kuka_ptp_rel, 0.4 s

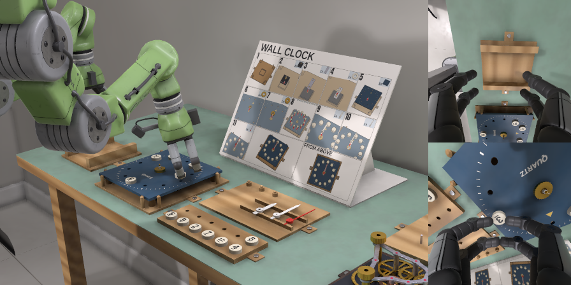R joints -28 -2 21 82 131 118 109, 466 -40 43, 16 -10 -98, 53 85 0, 17, tips 18 -17 131, 18 16 132, -18 7 128, -18 -7 128. L joints 17 4 4 107 115 153 -82, 426 306 93, 0 0 -100, 100 0 0, 80, tips 18 48 147, 18 -48 147, -18 -48 146, -18 48 146. Torso joints 820. Base. Camera -297 -1075 588, 59 73 -35, 76 -64 -6

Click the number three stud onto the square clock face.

R: PTP_REL {A1 -0.01, A2 0.40, A3 -0.49, A4 -0.42, A5 -0.19, A6 -0.03, A7 2.29}
R: GRIP(2.3)
R: SET_thumb({thumb_x -0.1, thumb_y -3.0, thumb_z 2.1})
R: SET_index({index_x 0.0, index_y 4.9, index_z 2.0})
R: SET_middle({middle_x 0.0, middle_y 4.2, middle_z 2.3})
R: SET_ring({ring_x 0.0, ring_y -4.2, ring_z 2.2})
L: GRIP(80.1)
